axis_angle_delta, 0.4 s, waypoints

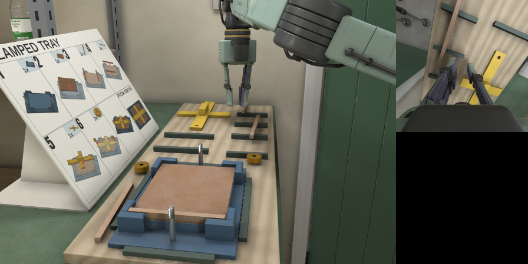R 564 -432 87, 3 9 -100, 100 -4 2, 22. Base. Camera 839 457 326, -18 -93 -33, -98 20 -2

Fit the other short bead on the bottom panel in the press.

position: -7.0 -12.8 -1.4; rotation: 0.06 0.06 -1.00 20.7
base: 0.0 0.0 0.0
